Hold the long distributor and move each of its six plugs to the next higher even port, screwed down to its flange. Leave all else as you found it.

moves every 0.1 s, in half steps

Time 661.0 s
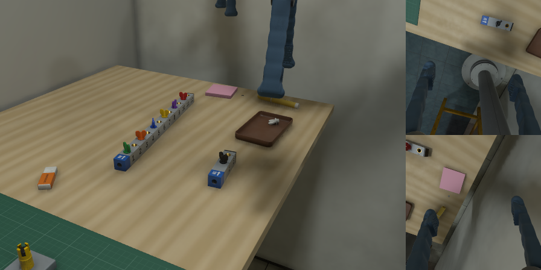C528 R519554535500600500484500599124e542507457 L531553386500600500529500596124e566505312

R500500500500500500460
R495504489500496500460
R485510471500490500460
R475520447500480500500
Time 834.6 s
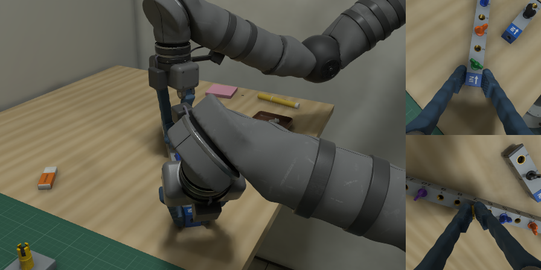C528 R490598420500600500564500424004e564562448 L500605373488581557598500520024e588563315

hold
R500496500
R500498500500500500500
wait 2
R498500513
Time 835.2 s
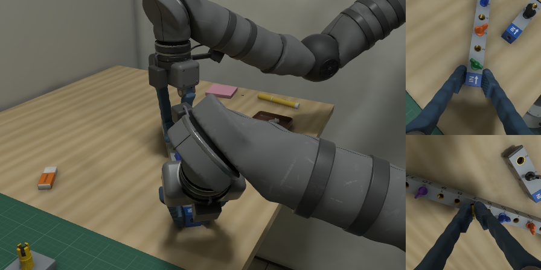C528 R490598420500600500565500424004e563562448 L500605373488581557598500520024e588563315

R494500524
R491500536
R492500538
R492500531
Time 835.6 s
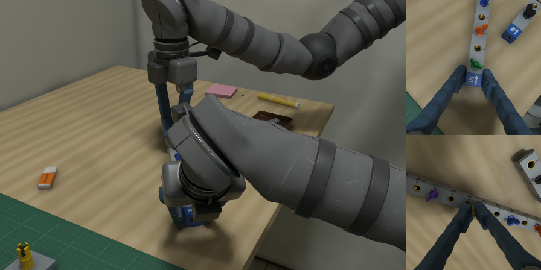C528 R489598425500600500565500424004e563562451 L500605373488581557598500520024e588563315

R494500524
hold
R500500506
R501500502
hold
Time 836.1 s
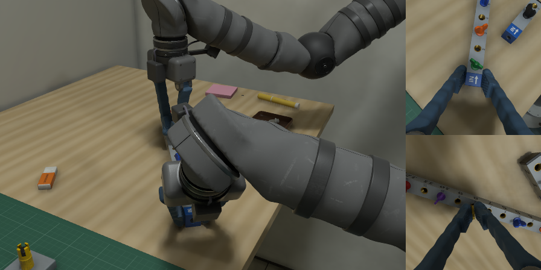C528 R488598428500600500565500424004e563562453 L500605373488581557598500520024e588563315

hold
R500502500
R500506500
R500508500
R500510500
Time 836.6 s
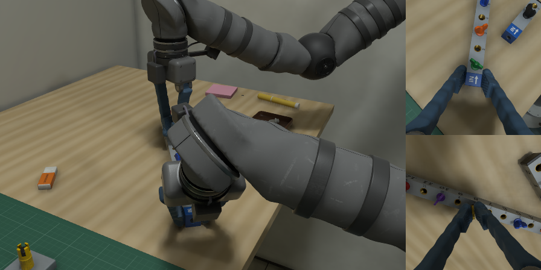C528 R488599428500600500565500424004e563562452 L500605373488581557598500520024e588563315

R500508500
hold
hold
hold
R500504500500544500500
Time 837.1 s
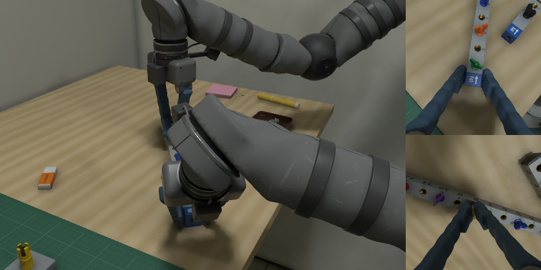C528 R488599428500600500565500424004e563562452 L500605373488581557598500520024e588563315

R500504500500588500500
R500504500500626500500
R500504500500638500500
R500504500500642500500e512502449
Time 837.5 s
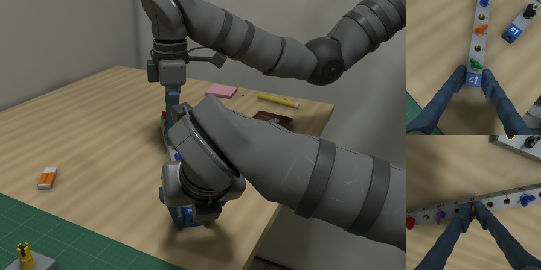C528 R488599428500600500506500400004e565563445 L500605373488581557598500520024e588563315

R500504500500642500500e511500451
R501504502502644499500e512498453
R501504502502644499500e510496454
R501504502502644499500e510494456
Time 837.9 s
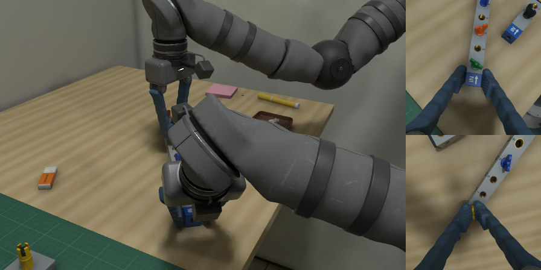C528 R488599428500600500433500426004e566562438 L500605373488581557598500520024e588563315

R500504500500644500500e508494462
R500504500500642500500e507494467
R500504500500642500500e506494471
R502504501500642500500e505492474
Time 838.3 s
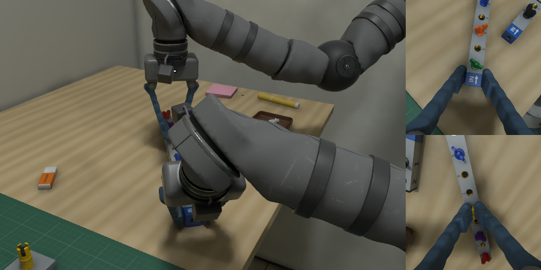C528 R488599428500600500400500495004e567561432 L500605373488581557598500520024e588563315

R502502501500644500500e504492476
R502504501500644500500e504492478
R500504500500644500500e501492483
R500504500500644500500e502492485
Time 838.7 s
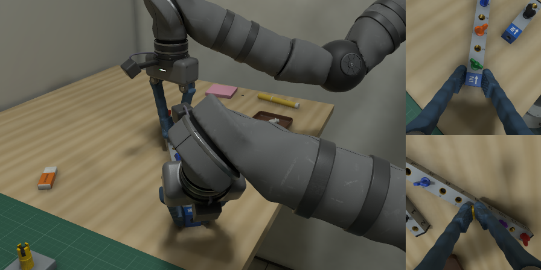C528 R488599428500600500427500568004e568560428 L500605373488581557598500520024e588563315

R500504500500644500500e501494487
R500504500500642500500e501494487
R500502500500642500500e501494489
R500504500500642500500e501496489
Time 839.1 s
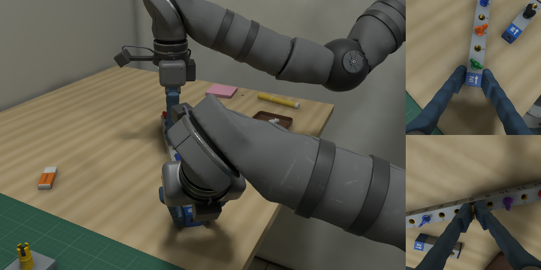C528 R488599428500600500497500600004e568559426 L500605373488581557598500520024e588563315

R500504500500644500500e502496491
R500504500500644500500e502496491
R500504500498636501523e502498493
R500504500498600501500
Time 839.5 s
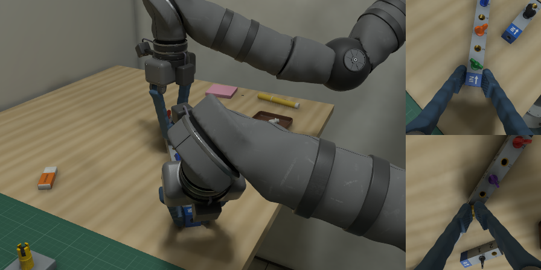C528 R488599428500600500568500574004e568558425 L500605373488581557598500520024e588563315

hold
R500502500500522500500
hold
hold
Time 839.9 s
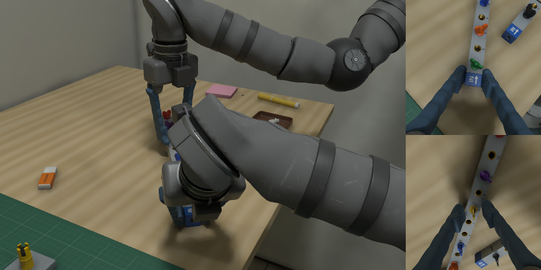C528 R488600428500600500579500562029e568558425 L500605373488581557598500520024e588563315

R500500500500492500500
R500500500500454500500
R500500500500408500500
R500500500500372500500e500504508
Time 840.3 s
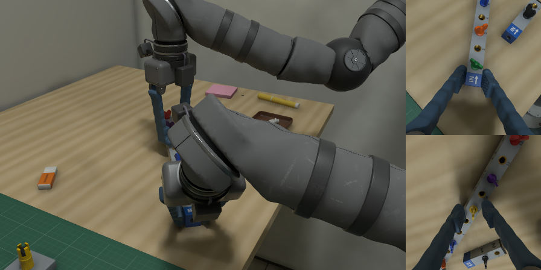C528 R488600428500600500558500582029e568558425 L500605373488581557598500520024e588563315

R500500500500356500500e499506511
R500500500500352500500e498506513
R500500500500350500500e499506511
R500500500500350500500e499506511
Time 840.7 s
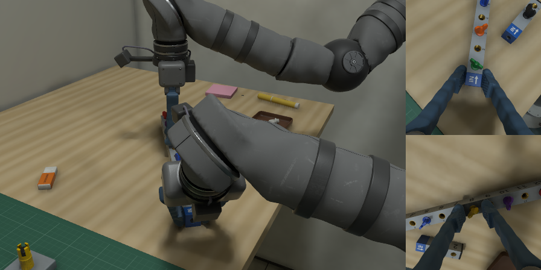C528 R488600428500600500479500598029e568559426 L500605373488581557598500520024e588563315

R500500500500350500500e498506513
R500500500500350500500e498506515
R500500500500350500500e497506518
R500498500500350500500e497506518
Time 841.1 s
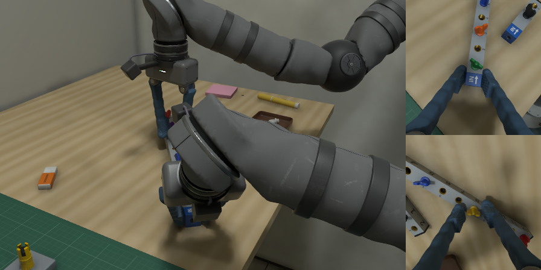C528 R488600428500600500413500550029e568560429 L500605373488581557598500520024e588563315

R500498500500350500500e495506520
R500498500500350500500e496506522
R500500500500350500500e495508526
R500500500500350500500
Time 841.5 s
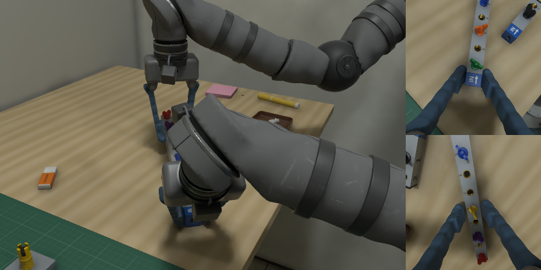C528 R488599428500600500405500469029e567561432 L500605373488581557598500520024e588563315

R500500500500350500500
R501500502500350500500e494508537
R500500500500350500500e492508544
R501500502499350498500
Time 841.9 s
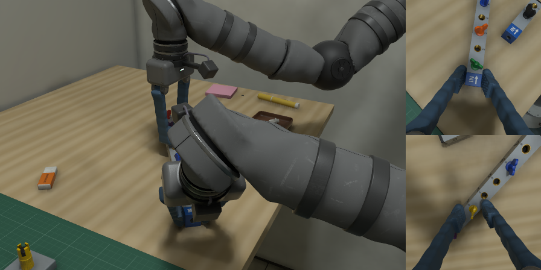C528 R488599428500600501459500409029e566562437 L500605373488581557598500520024e588563315

R500500500499350498500
R502500499498350499500
R502500499498350501500
R501500502498350501500e488500560
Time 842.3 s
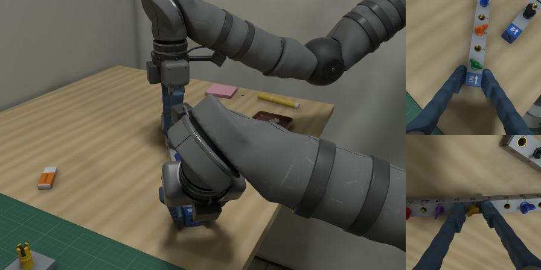C528 R488599428500600500541501409029e565563445 L500605373488581557598500520024e588563315

R500500500500350500500
R501500502499350498500
R500500500499350498500
R501500502498352499500
